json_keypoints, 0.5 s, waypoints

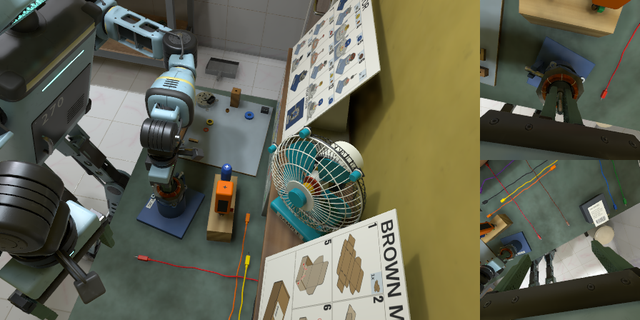R 499 -439 423, 0 -1 -100, -16 -99 0, 110. L 460 -102 143, 1 0 -100, 18 -98 1, 13. Base. Camera 728 -528 943, -11 58 -81, 95 30 9
{"right": {"points": [498.4, -438.6, 543.4, 509.0, -375.1, 423.1, 488.0, -503.4, 423.7]}, "left": {"points": [458.2, -101.4, 263.0, 462.5, -118.0, 143.1, 456.6, -86.0, 142.9]}, "base": [0.0, 0.0, 0.000]}

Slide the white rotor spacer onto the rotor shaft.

{"right": {"points": [498.6, -438.9, 543.5, 509.2, -375.4, 423.2, 488.2, -503.7, 423.8]}, "left": {"points": [458.3, -101.5, 262.0, 462.8, -120.2, 142.1, 456.2, -83.8, 141.9]}}
